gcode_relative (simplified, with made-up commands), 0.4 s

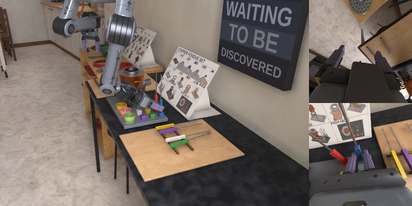R 120 -348 69, 83 -17 -54, -20 -98 0, 22. L 100 429 196, 0 0 -100, 50 -87 0, 94. Base. Camera -572 -1331 633, 51 76 -41, 83 -56 1

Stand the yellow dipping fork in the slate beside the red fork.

T1 G91 G1 X-30.5 Y-2.5 Z13.5 A2.8 B12.3 C0.4 S21.9
